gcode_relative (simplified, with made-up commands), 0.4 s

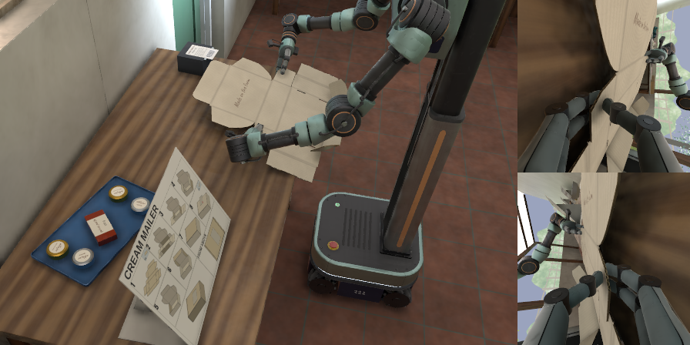R 462 -199 851, 0 93 -37, 27 -36 -89, 0, tips 0 -7 145, 12 7 146, -12 6 146. L 484 172 830, -11 -87 -48, -23 -45 86, 0, tips 0 5 145, 12 -9 146, -12 -10 146. Base. Camera 292 1480 1944, 10 -71 -70, -98 -19 5

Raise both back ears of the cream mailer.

T1 G91 G1 X6.5 Y5.4 Z-19.0 A-4.8 B-12.2 C10.5 S0.1
T1 M100 (thumb) 0.0 -0.1 1.0
T2 G91 G1 X1.1 Y3.8 Z-1.2 A-2.4 B-16.2 C-10.7 S0.0
